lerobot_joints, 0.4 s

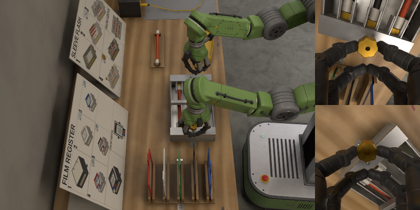R joints -21 9 54 51 117 152 -2, 539 -24 97, 0 0 -100, -76 65 0, 22, tips 19 -19 146, 18 19 147, -18 6 142, -18 -6 142. L joints 8 1 56 62 105 165 117, 527 259 97, 0 0 -100, -94 -35 0, 22, tips 18 18 147, 18 -19 146, -18 -7 142, -18 5 142. Torso joints 740. Base. Camera 540 963 1349, 9 -54 -84, -99 -9 -4
{"right_j1.pos": -20.7, "right_j2.pos": 9.4, "right_j3.pos": 53.9, "right_j4.pos": 51.1, "right_j5.pos": 116.8, "right_j6.pos": 151.6, "right_j7.pos": -2.1, "right_grip.pos": 17, "right_thumb_x.pos": 18.7, "right_thumb_y.pos": -18.8, "right_thumb_z.pos": 146.1, "right_index_x.pos": 18.4, "right_index_y.pos": 18.8, "right_index_z.pos": 146.7, "right_middle_x.pos": -18.4, "right_middle_y.pos": 6.1, "right_middle_z.pos": 141.9, "right_ring_x.pos": -18.4, "right_ring_y.pos": -5.8, "right_ring_z.pos": 141.9, "left_j1.pos": 7.8, "left_j2.pos": 0.8, "left_j3.pos": 56.0, "left_j4.pos": 61.7, "left_j5.pos": 104.7, "left_j6.pos": 165.2, "left_j7.pos": 117.1, "left_grip.pos": 17, "left_thumb_x.pos": 18.4, "left_thumb_y.pos": 18.4, "left_thumb_z.pos": 147.0, "left_index_x.pos": 18.4, "left_index_y.pos": -19.2, "left_index_z.pos": 145.8, "left_middle_x.pos": -18.4, "left_middle_y.pos": -6.9, "left_middle_z.pos": 142.0, "left_ring_x.pos": -18.4, "left_ring_y.pos": 5.2, "left_ring_z.pos": 142.0, "t1.pos": 739.6, "forward.pos": 0.0, "left.pos": 0.0, "turn_left.pos": 0.0}

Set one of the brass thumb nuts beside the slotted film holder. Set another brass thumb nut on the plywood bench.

{"right_j1.pos": -18.3, "right_j2.pos": 9.5, "right_j3.pos": 48.4, "right_j4.pos": 59.4, "right_j5.pos": 109.0, "right_j6.pos": 160.4, "right_j7.pos": 36.6, "right_grip.pos": 6, "right_thumb_x.pos": 18.7, "right_thumb_y.pos": -5.5, "right_thumb_z.pos": 141.1, "right_index_x.pos": 18.4, "right_index_y.pos": -1.4, "right_index_z.pos": 138.6, "right_middle_x.pos": -18.4, "right_middle_y.pos": 0.0, "right_middle_z.pos": 139.2, "right_ring_x.pos": -18.4, "right_ring_y.pos": 0.3, "right_ring_z.pos": 139.1, "left_j1.pos": 7.8, "left_j2.pos": 0.6, "left_j3.pos": 56.5, "left_j4.pos": 61.4, "left_j5.pos": 104.7, "left_j6.pos": 165.1, "left_j7.pos": 117.1, "left_grip.pos": 5, "left_thumb_x.pos": 18.4, "left_thumb_y.pos": 3.9, "left_thumb_z.pos": 141.6, "left_index_x.pos": 20.4, "left_index_y.pos": 0.8, "left_index_z.pos": 137.8, "left_middle_x.pos": -18.4, "left_middle_y.pos": -0.4, "left_middle_z.pos": 139.3, "left_ring_x.pos": -18.4, "left_ring_y.pos": -1.0, "left_ring_z.pos": 139.1, "t1.pos": 738.9, "forward.pos": 0.1, "left.pos": 0.0, "turn_left.pos": 0.0}
